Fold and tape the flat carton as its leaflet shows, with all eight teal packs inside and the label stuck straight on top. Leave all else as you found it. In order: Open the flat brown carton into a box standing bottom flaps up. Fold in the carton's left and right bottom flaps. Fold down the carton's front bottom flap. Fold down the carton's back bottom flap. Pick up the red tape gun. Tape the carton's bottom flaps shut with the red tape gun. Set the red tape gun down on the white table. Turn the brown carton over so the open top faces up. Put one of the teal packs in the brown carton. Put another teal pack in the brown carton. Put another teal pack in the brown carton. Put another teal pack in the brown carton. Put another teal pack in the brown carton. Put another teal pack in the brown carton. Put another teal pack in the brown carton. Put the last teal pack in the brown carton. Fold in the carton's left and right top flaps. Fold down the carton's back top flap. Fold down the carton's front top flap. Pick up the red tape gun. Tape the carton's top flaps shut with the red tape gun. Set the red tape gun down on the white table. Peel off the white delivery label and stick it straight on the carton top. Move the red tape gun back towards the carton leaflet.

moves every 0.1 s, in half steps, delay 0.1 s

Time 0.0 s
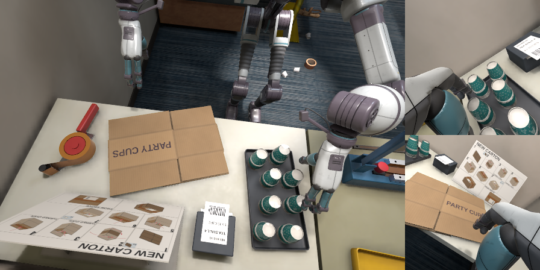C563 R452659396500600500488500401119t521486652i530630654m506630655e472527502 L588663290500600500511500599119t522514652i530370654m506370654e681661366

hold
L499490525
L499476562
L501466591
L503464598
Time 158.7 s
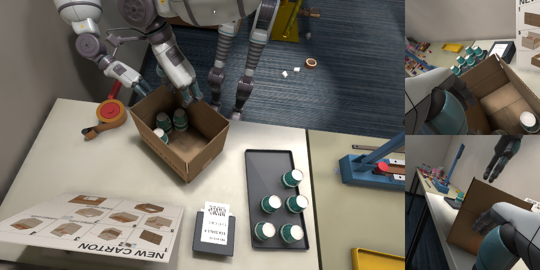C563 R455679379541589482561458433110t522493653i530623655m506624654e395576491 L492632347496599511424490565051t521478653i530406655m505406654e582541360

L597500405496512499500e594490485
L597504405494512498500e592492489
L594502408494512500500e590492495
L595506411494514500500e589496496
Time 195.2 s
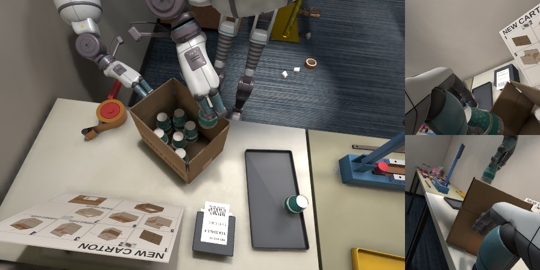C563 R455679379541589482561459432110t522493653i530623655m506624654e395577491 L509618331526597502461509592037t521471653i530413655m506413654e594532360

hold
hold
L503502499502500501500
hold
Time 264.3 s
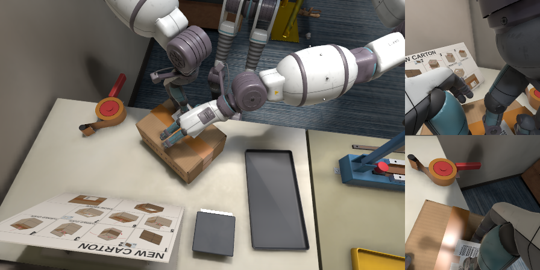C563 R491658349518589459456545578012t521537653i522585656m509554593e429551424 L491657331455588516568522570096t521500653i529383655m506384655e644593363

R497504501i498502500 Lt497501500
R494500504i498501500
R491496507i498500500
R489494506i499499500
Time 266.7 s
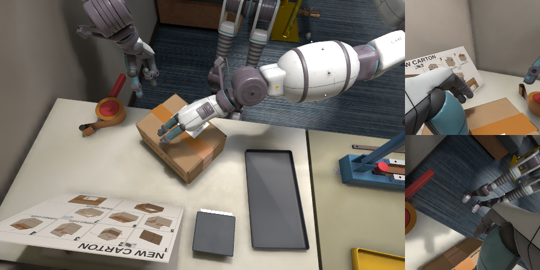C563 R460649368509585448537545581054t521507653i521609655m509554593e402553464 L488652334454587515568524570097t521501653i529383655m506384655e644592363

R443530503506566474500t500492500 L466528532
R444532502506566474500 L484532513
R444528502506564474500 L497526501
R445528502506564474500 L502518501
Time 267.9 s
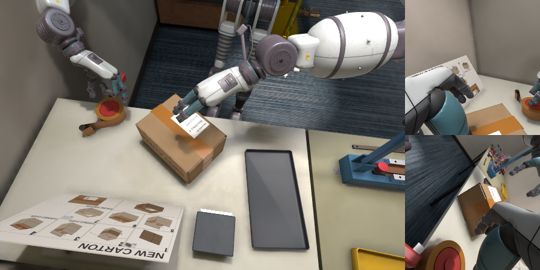C563 R421668370489593464596501474068t521497653i521618655m509554593e394567492 L505632340453587514567525570097t522500653i529383655m506384655e659583366

R491508501500504500500 L594456500e587450541
L549476500
L514496501
hold
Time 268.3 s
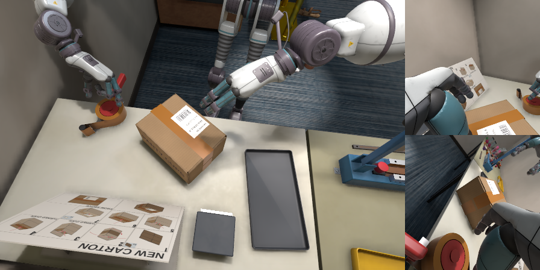C563 R418669371488593465595500470068t521497653i521618655m509554593e394568493 L521624340453587514567525570097t521500653i529383655m506384655e676574374

hold
L498500499
hold
R504498500 L504498501
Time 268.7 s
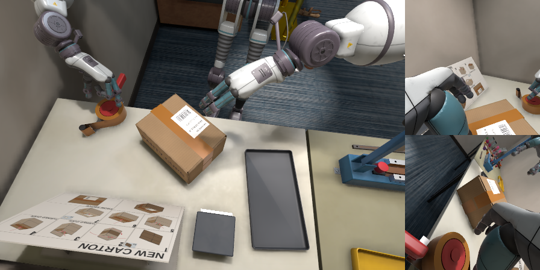C563 R418670370488593465595500470068t521497653i521618655m509554593e394568493 L521625340453587515567524570097t521500653i529383655m506384655e676573374

R504500500
hold
hold
hold
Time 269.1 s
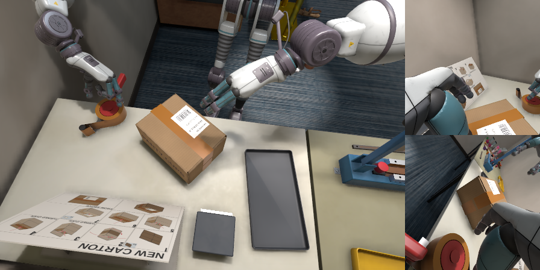C563 R419670370488593465595501470068t521497653i521618655m509554593e394568493 L521625340453587515567524570097t521500653i529383655m506384655e677573374

hold
Rt500499500i501502500m500500505
Rt500495500i504506500m499504525
R500500500t500492500i507509500m497531551
Rt500491498i507508499m497559552
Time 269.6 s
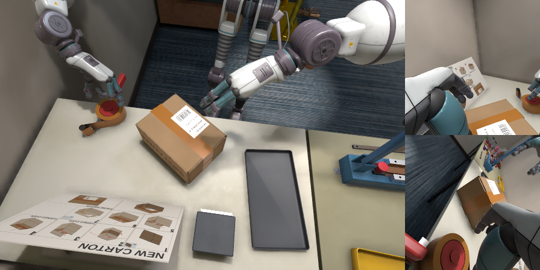C563 R419670370488593465595501470074t521494653i524622655m508555610e394568493 L521625340453587515567524570097t521500653i529383655m506384655e677573374

Rt500494499i505506499m499569533
hold
Rm500523501
Rm500507500
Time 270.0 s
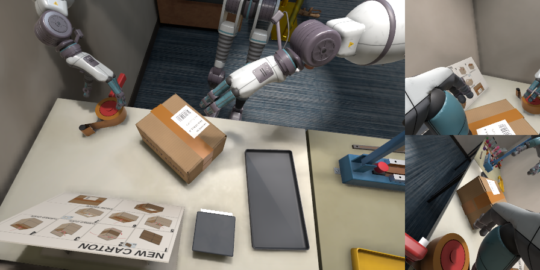C563 R418670370488593465595501470119t521486652i530630653m506626655e394568493 L521625340453587515567524570097t521500653i529383655m506384655e676573374

hold
R499510502t500502501i500498501m500499500
R501542503m500498500
R500574504
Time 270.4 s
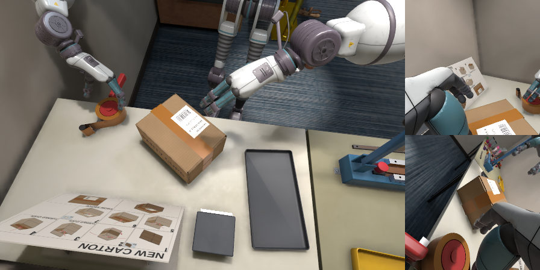C563 R418671370488593464595501470119t521487652i530629654m506630655e394568493 L521625340453587515567524570097t521500653i529383655m506384655e677573374

R499580504
R497564501498500499500t500504501i500497501m500498500
R500544500t500507501i500493501m500495500
R502532501t500510501i500490501m500492500
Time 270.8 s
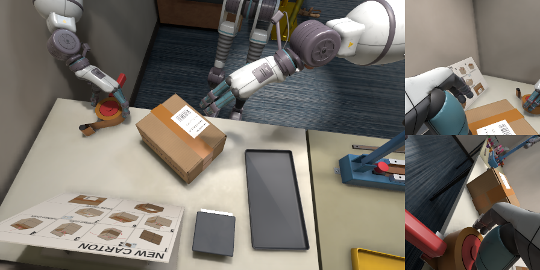C563 R418686371489593464595500470116t521491653i530627655m506627655e395575490 L521625340453587515567524570097t521500653i529383655m506384655e676573374

Rt500503500i500490499m500490500
R502506501t500498500i500493499m500490500
Rt501506501i500500501m500501500
Rt501513502i500499501m500501500
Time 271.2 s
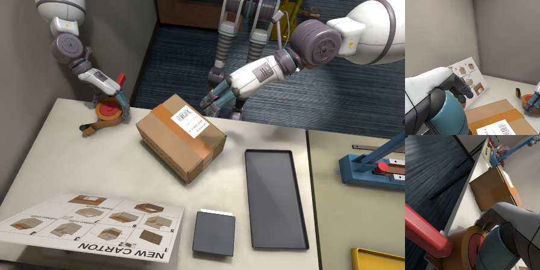C563 R419688371489593464595500470106t521491653i530617654m506618654e395577489 L521625340453587515567524570097t521500653i529383655m506384655e677573374

Rt501516502i500497501
Ri500493501m500496500
Ri500492501m500495500
R500502500t501510501i499491501m500494500
Rt501512501i499490501
hold
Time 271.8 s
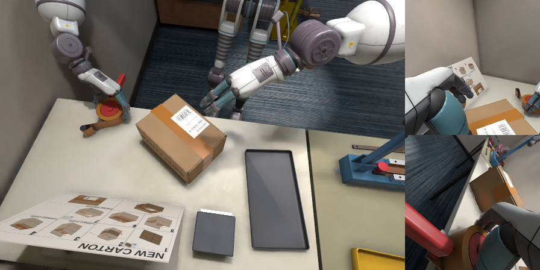C563 R419688371489593464595500470101t521498653i530619655m506620654e395577489 L521625340453587515567524570097t521500653i529383655m506384655e676573374

R498498499t501515501i500490501
R497482497
R492466486t501516501i500489501m500494500
R476460458t500517501i499488501
R459470428t500518501m500493500
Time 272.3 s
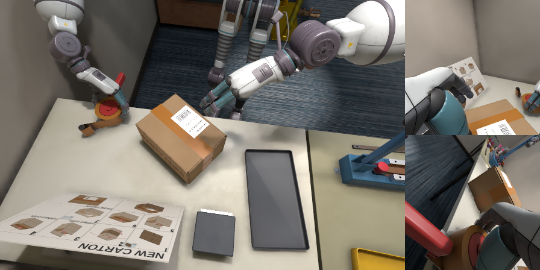C563 R418686370489593464595500470100t522498653i530619655m506620654e395576489 L521625340453587515567524570097t521500653i529383655m506384655e676573374

R442484400502502501500t500519502i499487502e523512408 L501504498
R434494384502504501500t500520502i499486502e535520389
R430496376t500521502i499485502m500492501e547528379
R435502386499504502500t500522501e554538377
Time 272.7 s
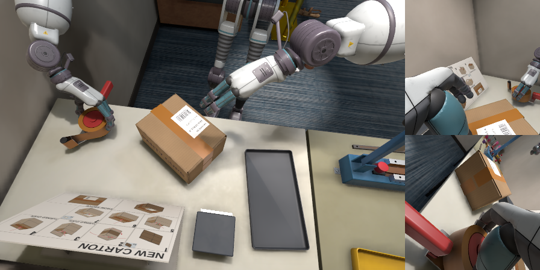C563 R407682351489593465595500469100t522498654i530619655m506620654e400579473 L521625340453587515567524570097t521500653i529383655m506384655e676573374

R448514409t500523501i500484501e559542392
R463526436t500524501i500483502m501491500e556542412
R479530466t499525501i500482502e541534445
R492528488499502502500e520524476
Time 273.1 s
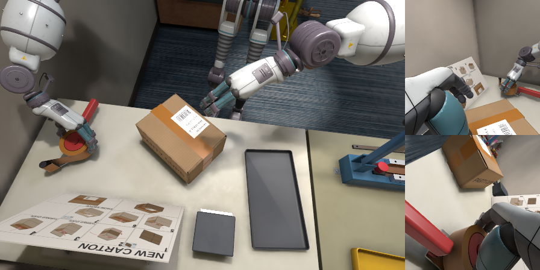C563 R396685332489593465595499468100t522499654i530619655m506619655e412588450 L521625340453587515567524570097t521500653i529383655m506384655e676573374

R498516499t500527501i499481502m500490500e504510495
hold
Rt501529500i499480501
hold
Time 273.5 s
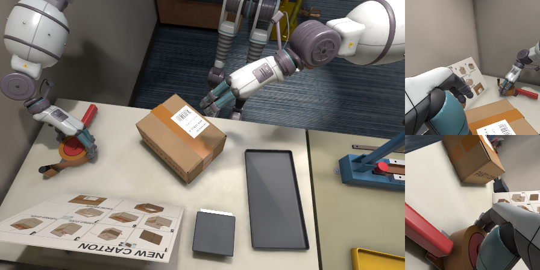C563 R395688330488593465595500468100t520499654i530619655m506620655e415591446 L521625340453587515567524570097t521500653i529383655m506384655e676573374

R500504500t501521501i499485501m500492500
Rt500506501i500496501m500498500
R500504500t500500501i500501500m500501500
Ri500501500
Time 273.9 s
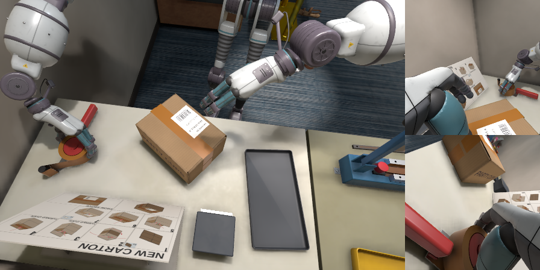C563 R394688330488593464595500467102t520497653i530619655m505620655e415591447 L521625340453587515567524570097t521500653i529383655m506384655e676573374

Rt500501500i500501500m500501500
Rt501500500i500502500m500502500
Rt500497500i500504500m500504500
Rt501493499i500507499m500507500
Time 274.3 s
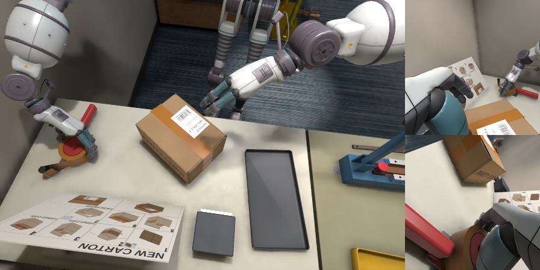C563 R394689330488593465595500467105t520496653i530621655m505621655e415591446 L521625340453587515567524570097t521500653i529383655m506384655e676573374

Rt501489498i500507499m500508500
Rt502490497i500505499
Rt501496499
hold
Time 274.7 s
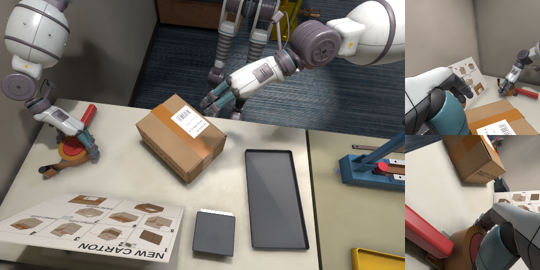C563 R395689330488593465595500468119t522484651i530629654m505630655e415591446 L521625340453587515567524570097t521500653i529383655m506384655e676573374

Rt500503501
hold
hold
hold
R500488500
